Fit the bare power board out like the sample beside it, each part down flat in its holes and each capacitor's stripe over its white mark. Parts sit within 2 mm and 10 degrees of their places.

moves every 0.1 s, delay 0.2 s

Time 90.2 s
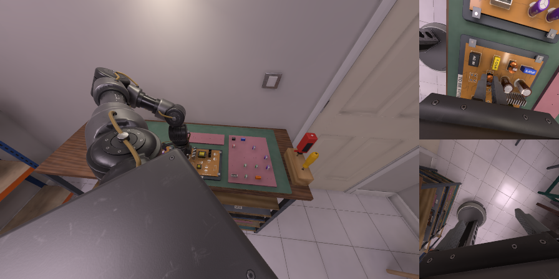C546 R647579202500600500559500419110e610493153 L467661363500600501510499599012e416558368 E554547

L500508499
L500506499
hold
L500500500
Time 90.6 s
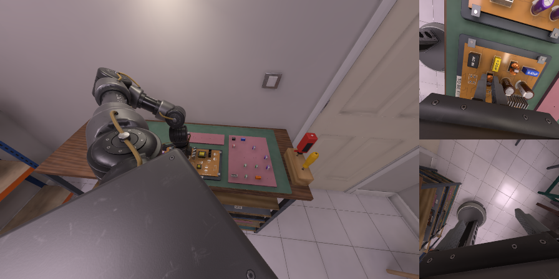C546 R647579202500600500559500419110e610493153 L467663363500600501510499599012e417558369 E554547

hold
hold
L500500500500500500510
L500500500500500500506
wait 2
L500494500
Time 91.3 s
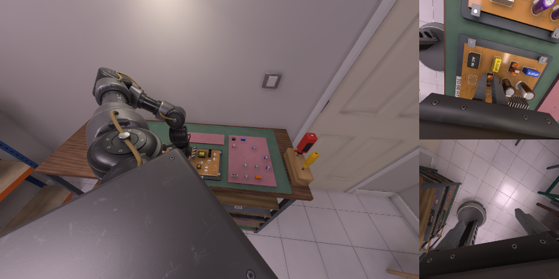C546 R647579202500600500559500419110e610493153 L467663363500600500510500599020e417558369 E554547

L500484500
L503477502
L508476505
L520481513
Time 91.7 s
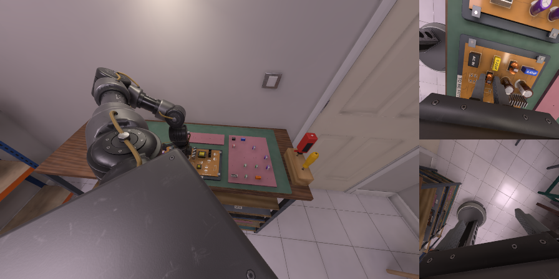C546 R647579202500600500559500419110e610493153 L467658363500600500510500599018e415557367 E554547

L533487522
L546494530499500500510
L554497535e553498525
L558499538
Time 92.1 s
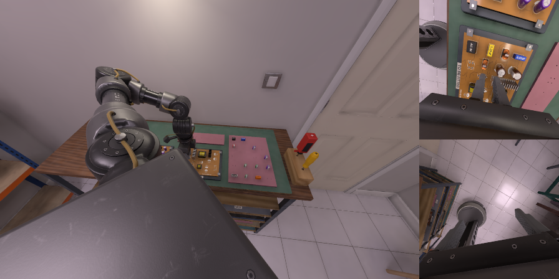C546 R647579202500600500559500419110e610493153 L476653369500600500510500599018e424557373 E554547

L559499540
L560500539
L559500538501500500500
L559500538
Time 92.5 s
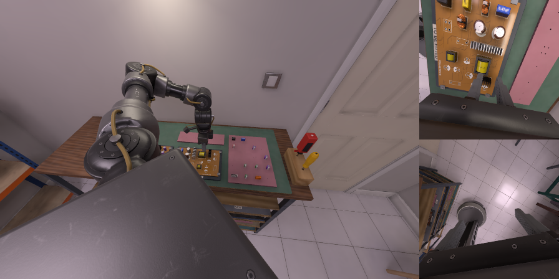C546 R647579202500600500559500419110e610493153 L502652386500600499510501599028e448557381 E554547

L559500539e565500502
L555502536e564502498
L549505533e562504494
L539511526
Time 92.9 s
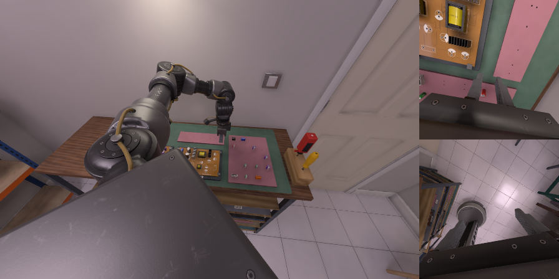C546 R647579202500600500559500419110e610493153 L522652399500600499510501599028e473557382 E554547

L529516520
L517519513
L507518507
L502512503
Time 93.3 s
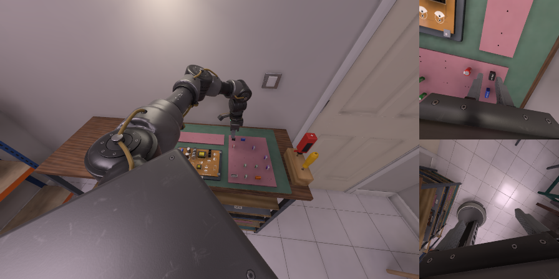C546 R647579202500600500559500419110e610493153 L537657409500600499510501600028e492562378 E554547

L499506501
hold
hold
hold
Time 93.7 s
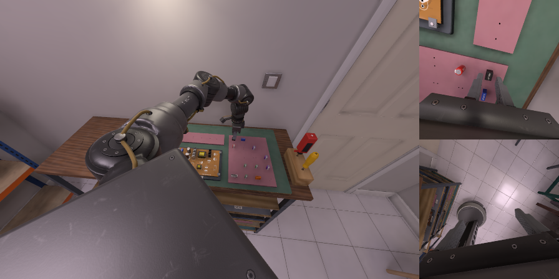C546 R647579202500600500559500419110e610493153 L539661410500600500510500599028e494565377 E554547

L500508500
L500515500
L500515499
L500509500
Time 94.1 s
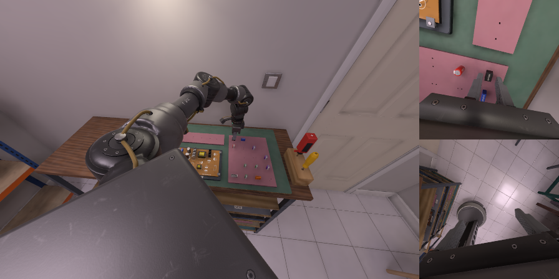C546 R647579202500600500559500419110e610493153 L538665410500600500510500599028e495567377 E554547

L500504500
hold
hold
L500500500500500500472
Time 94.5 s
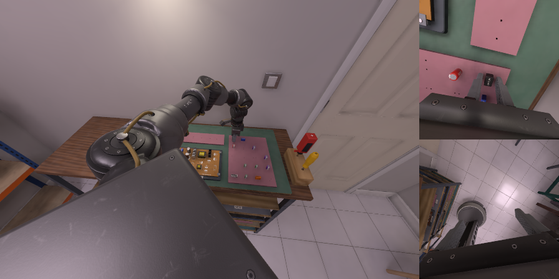C546 R647579202500600500559500419110e610493153 L539667410500600500510500599028e496568376 E554547

hold
hold
hold
hold
hold
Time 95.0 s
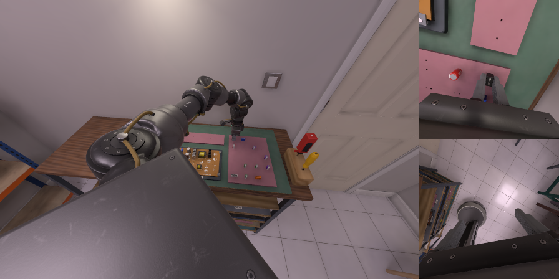C546 R647579202500600500559500419110e610493153 L539667410500600500510500599015e496568376 E554547

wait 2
L499488500
L498477498
L491469492
L480470483
L464477472
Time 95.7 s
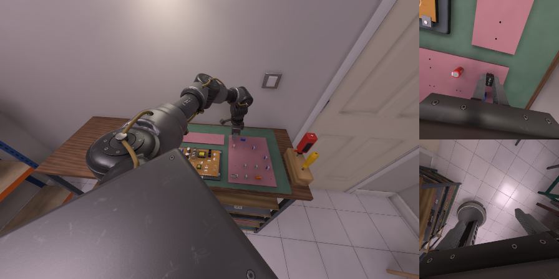C546 R647579202500600500559500419110e610493153 L537660409500600500510500599015e491563378 E554547

L453486463e437487510
L446494457e436491506
L443498453
L443500452
